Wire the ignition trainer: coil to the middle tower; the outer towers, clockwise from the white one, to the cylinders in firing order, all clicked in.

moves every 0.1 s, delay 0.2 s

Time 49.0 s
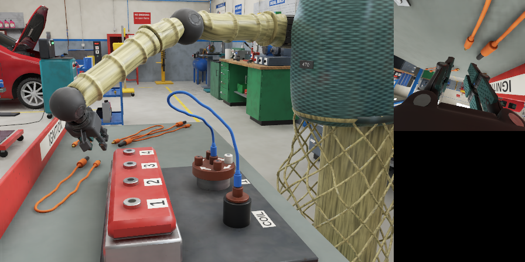C514 R422575508506564577400501507034e491489546

hold
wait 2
R498508496499500501493
R497517493
R498523493499500500500
R499523496499500500500
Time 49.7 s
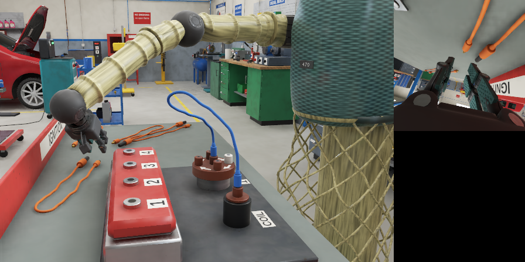C514 R422579507506565576400500507027e493494545

R500518498
R501512499
R500506500
hold
R500501501500500500490
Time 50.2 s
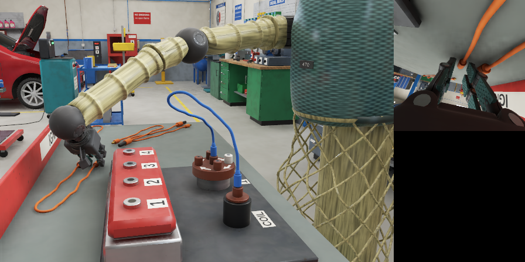C514 R421587506506565575400500508027e495504542

R500501501500500500473
hold
hold
hold
hold
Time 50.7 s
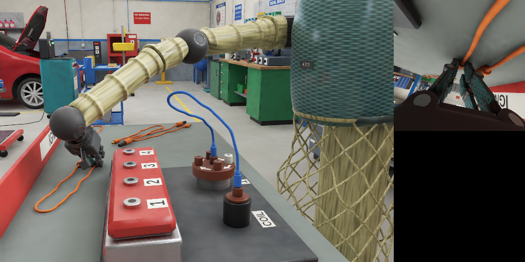C514 R421587506506566575400500507015e495504542

R500489501499500499500
R501477501498499498500
R507464502498496497500
R517460504499494497500e488437516
R524461505499492500500e491431518
R529467506499490502500e498431517
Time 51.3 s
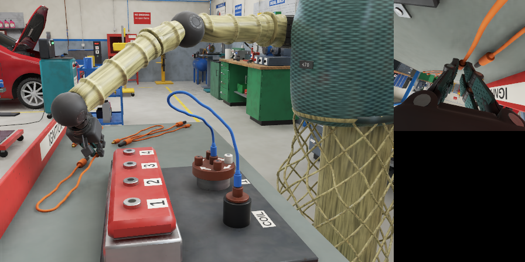C514 R425575507503567574400503502015e491483547

R533471508498489504500e504431518
R539471509495489505500e507429521
R543473510492489506500e510430525
R546474510489490506500e513432529
R547476508486491505500e514439531
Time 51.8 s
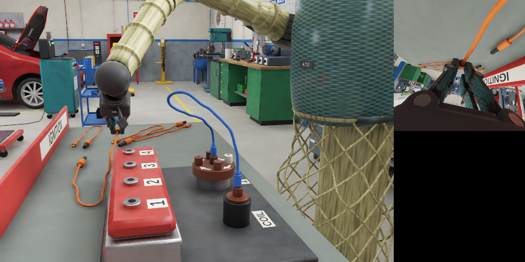C514 R444559510482571568402493481015e493445558

R545478506484492505500e514445533
R543481503483494504500e513453532
R542483501483495503500e512460532
R540485499482496502500e510466531
R538487497481498501500e509471530
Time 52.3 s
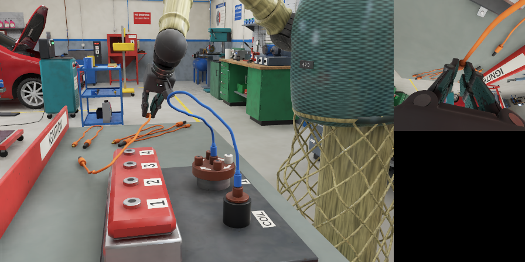C514 R468548513465584541407476471015e502417574

R536489495481499500500e507476529
R535490494481499500500e506480528
R534492492481500499500
R534493490480500498500
R533494489481501497500
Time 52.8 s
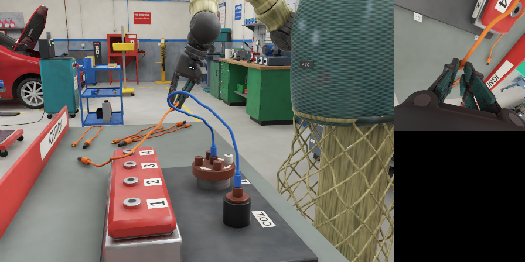C514 R489542509463593506409464481015e507404588

R532494488481502497500e503491517
R532495486481502497500e502494513
R532496483481502496500e500497509
R530498480481503496500e495503506
R528499477481505495500e488511504
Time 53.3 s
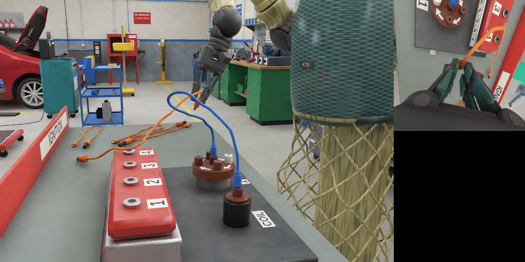C514 R505539502466591478407464495015e509399595

R524501475482505494500e480519503
R520502473483506493500e473528502
R516503471483507493500e467537501
R513504469483508492500
R511508467484508492500
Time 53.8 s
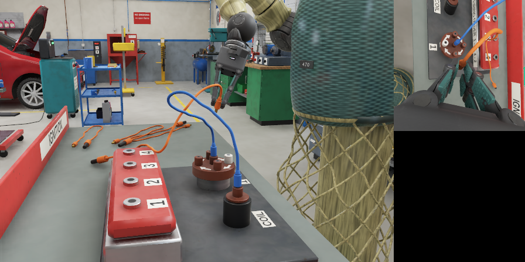C514 R518539487472582451404478518015e499409596

R509512467486507491500
R508516469489506491500
R506521475493505493500
R504523482497504495500
R502521490499503496500
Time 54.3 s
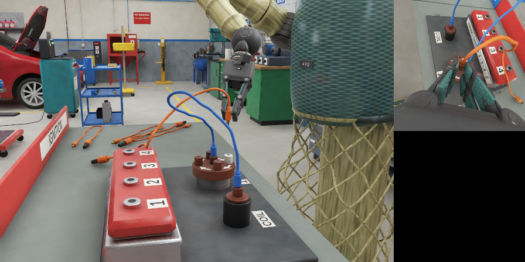C514 R522546473477576439405495531015e485433591

R500515496500502497500
hold
R499501500
hold
hold
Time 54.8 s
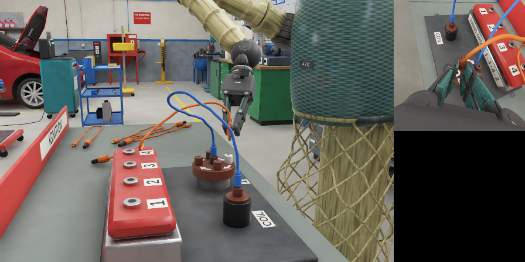C514 R522553471478577440406500534015e482440588

hold
hold
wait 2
R500507500
R500514501499499501500
R500517501497499501500
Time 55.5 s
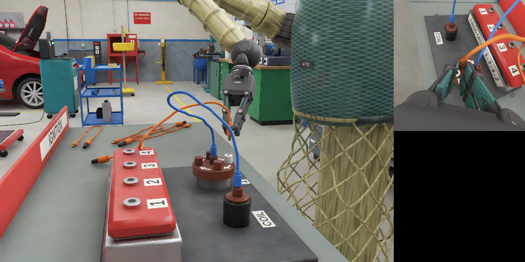C514 R522554471478577440406500534015e482441588

R500517501497500501500
R500515501498500501500
R501511500
R501508500
R500506500
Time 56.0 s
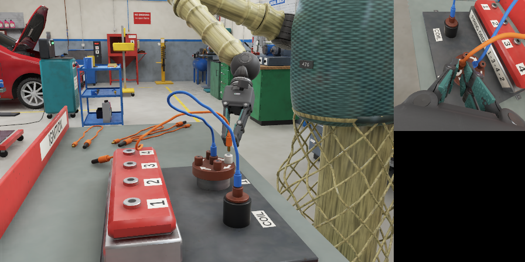C514 R522562471477574437406500533015e478451587

R500506500
R500507501
hold
R500507500
hold
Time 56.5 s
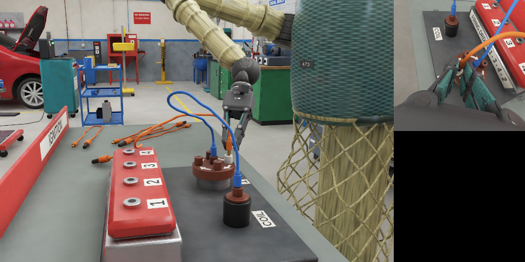C514 R522563471477572435406499533015e477455588

hold
R500502500
R500497500
R500497501
hold
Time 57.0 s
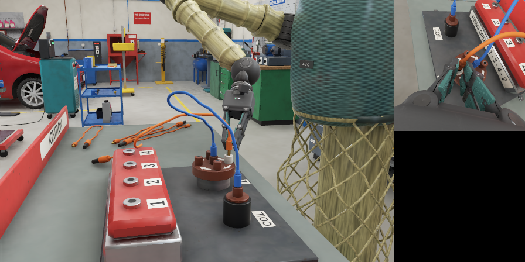C514 R522563471477574437406500533015e477453588

R500501502
R500503501e500501499
R500505500e500503498
R501505499e499504498
R501504500e499503499
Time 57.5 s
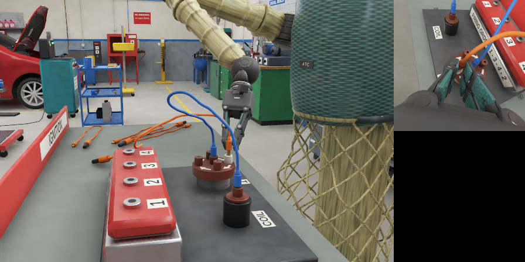C514 R522564472477574437406499533015e477453587

Re500501499
hold
hold
R501506499501500499500
R501511499502500499500
R500513498503499499500
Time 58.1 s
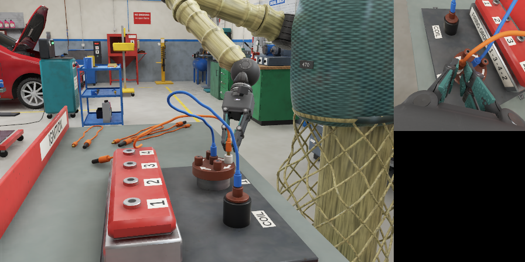C514 R522565472477574437406499534015e477454587

R500513498
R500511498502500499500
hold
hold
hold
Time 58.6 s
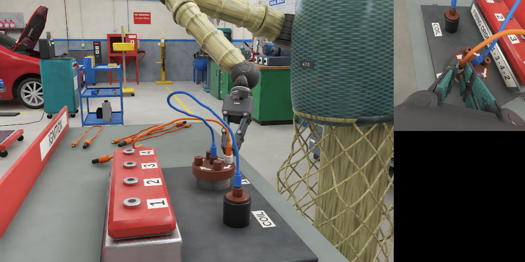C514 R522567471477574437406499533015e477455586

R501504499501500499500
R501499500500500499500
R501498500
R501498500499500500500
hold
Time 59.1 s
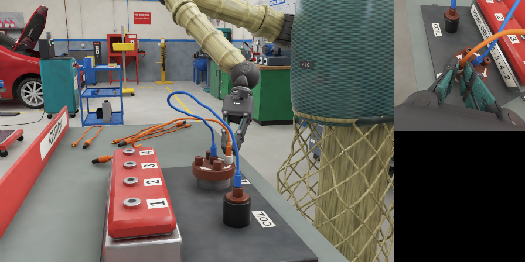C514 R522567471477575437406500534015e477455586

hold
R501499500500499500510
R501500500
hold
hold
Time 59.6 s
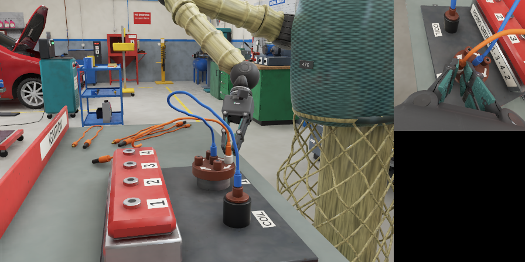C514 R522567471478574437406499533018e477455586

hold
hold
hold
R502492504500499501500
R503483509500498503500
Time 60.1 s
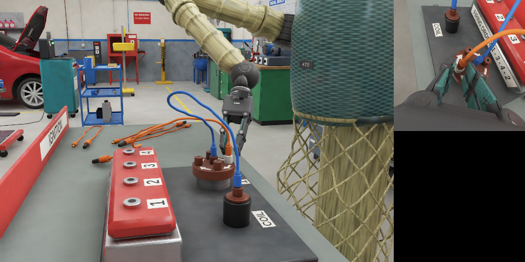C514 R522567471478574437406500533025e477456587

R503474513499497504500
R504470517499496505500e506469517
R501462521500496507500e511459520
R498458524502495509500
R493459524504493512500
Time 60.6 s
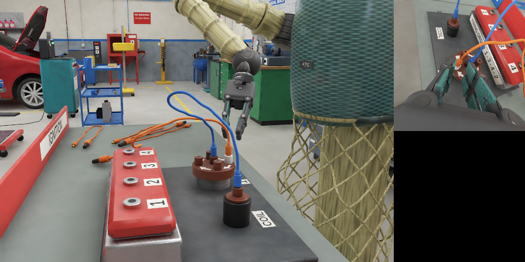C514 R523550481474571435404490527025e480441595

R487464523507492513500
R480470521509492513500
R474476519511493513503
R469484517513494513500
R464490514513494512505e539455496
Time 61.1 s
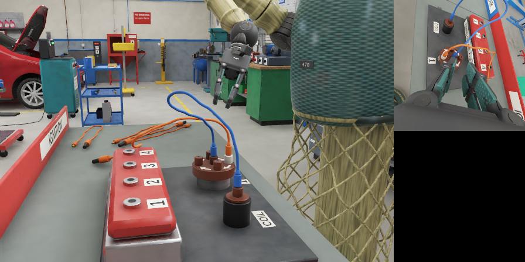C514 R513534493466574441407465509027e494413606

R462496511514494511500e538461488
R460499509515494510500e538467480
R461502508516494509500e538472473
R461504508516494509504e539476466
R461506508516494508500
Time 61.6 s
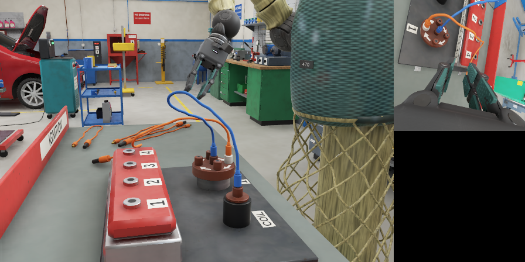C514 R493533499458580458415449486033e513394600

R461507507516494507500
R461509507516493506500
R463510506516493506504e537499447
R464511506517493505500e523507455
R465511505517493504500e497514476
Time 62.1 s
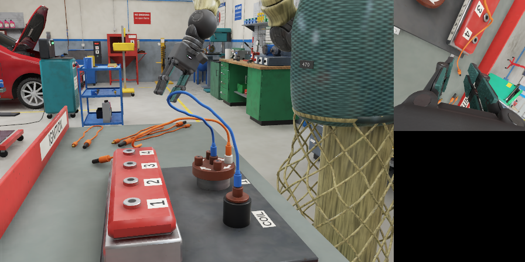C514 R472538503454585476425448460038e532388576

R465514505517493504500e475520494
R465516507517492503500e467523500
R466517506517492502500e468525500
R467516504516492502500e470526498
R467518504516492501500
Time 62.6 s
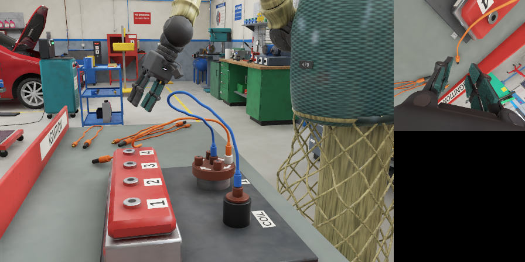C514 R455545507452588495433460437038e521399571

R465519505516492500500
R464523505516491499500
R465525504515490498500
R467526504514491498500
R470528504512492498500e477536493
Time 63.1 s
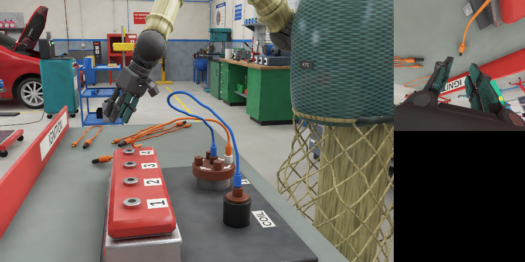C514 R436556509453587513445483418038e505416569

R478528503510494499500e482533491
R485527501507496500500
R494521499504497501500
R500516498503498501500
R502508499
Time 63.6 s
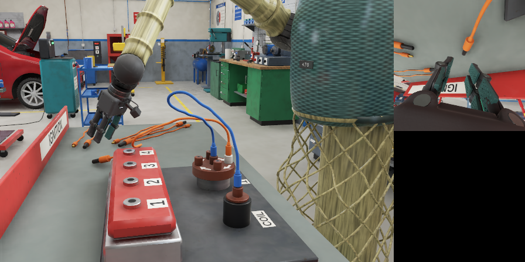C514 R425571511454586523453499412038e496432564

R501503500
hold
hold
hold
hold
hold
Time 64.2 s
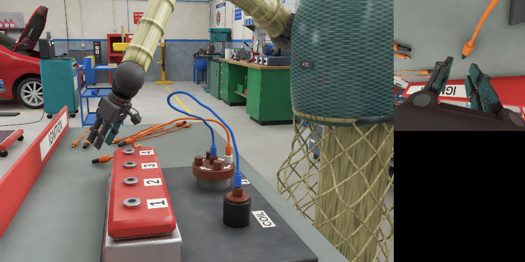C514 R425573511453585524454500411038e497434562

hold
hold
R502508496500499499494
R504516493499498498500
R506522493499498498500
R507521494499499498500
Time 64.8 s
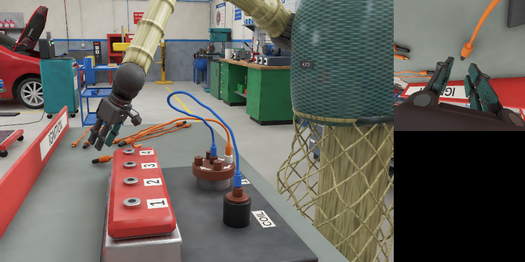C514 R426576509454586523455500411032e496436561

R507517496
R505511497
R502506499
hold
hold
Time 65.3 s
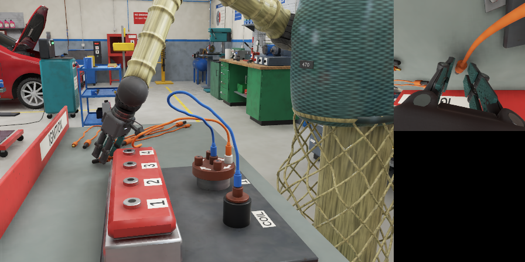C514 R428585507456587522456500410032e495441558

R501499500500500500468
hold
hold
hold
hold
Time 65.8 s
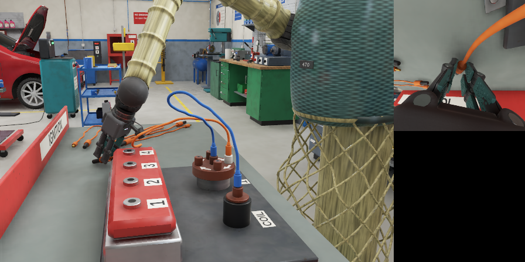C514 R429584507456587522456500410018e495441558

hold
R499490500e498495507
R497478501
R498465499500500499500
R500458496499501498500
R503452491498503496500e501476521
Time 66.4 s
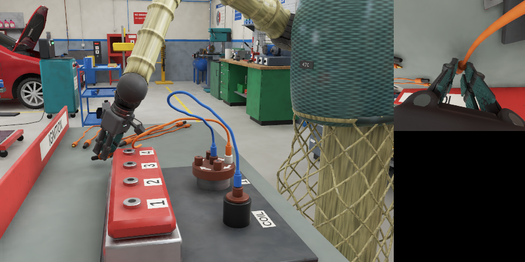C514 R428576507456587522456500410018e496436562

R506450487497504494500e499479524
R508450484496506492500e498483523
R510451482496507491500e498487521
R511453479495507490500
R513454477494507490500
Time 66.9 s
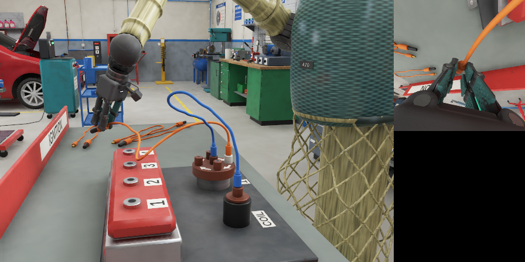C514 R430552501466592519450500414018e496425573

R513455474494507490500
R514457470493507490500
R514460466493508490500
R514464464493507491500e498505495
R514467460493507491500
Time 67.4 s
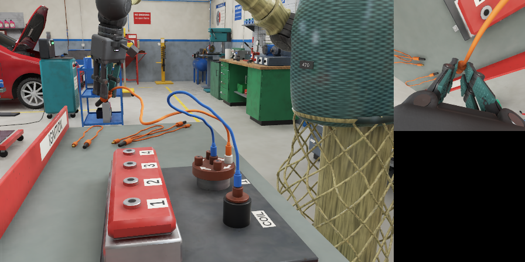C514 R437527487485598511439500421018e497422577

R513469458492508491500
R514473456491508491500
R513476454491507491500
R513480452491508492500
R514485450490508492500
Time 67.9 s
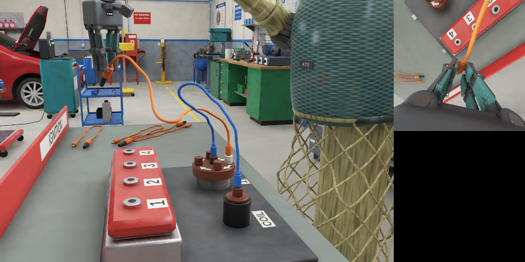C514 R445509462504600496427500431018e497428568

R516491449489508492500
R516498449489508492500e501526476
R516507450489508492500e500529477
R517516451489508492500
R517524454488509493500
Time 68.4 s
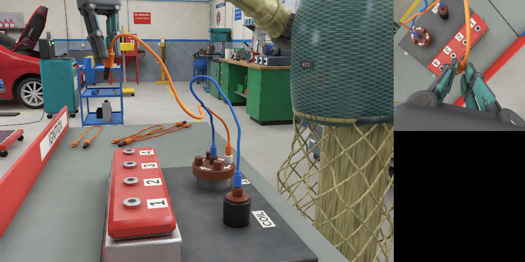C514 R451505437516596479419500442018e499440553

R517529457488509494500
R515534462488508494500
R515538465488508494500
R515541467488508495500
R515542469489507496500
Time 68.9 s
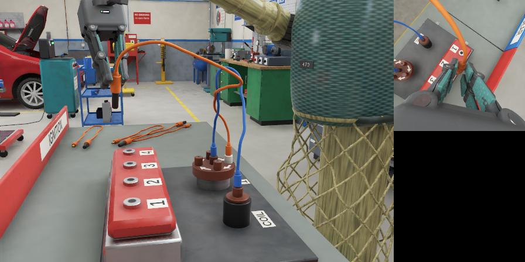C514 R459519414523587457411501454018e498455545

R514541473491506497500
R511538477494505498500
R508534483496503499500
R506529489
R503522495
